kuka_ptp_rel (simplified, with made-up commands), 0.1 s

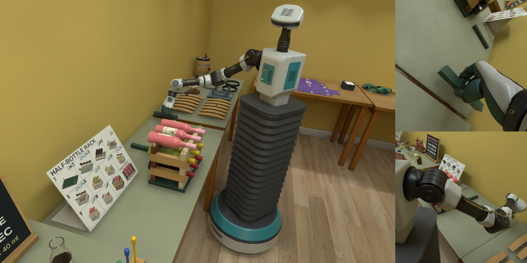R joints 11 51 63 78 -67 -81, 399 -570 67, 6 -19 -98, 65 75 -11, 19, tips 16 31 124, 21 65 126, 4 63 125, -13 60 122, -28 61 109. Torso joints 441. Base. Camera 1194 984 902, -50 -72 -48, -84 53 7

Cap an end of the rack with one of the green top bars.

PTP_REL {A1 0.99, A2 -0.07, A3 2.83, A4 -1.63, A5 -1.64, A6 4.21}
GRIP(3.5)
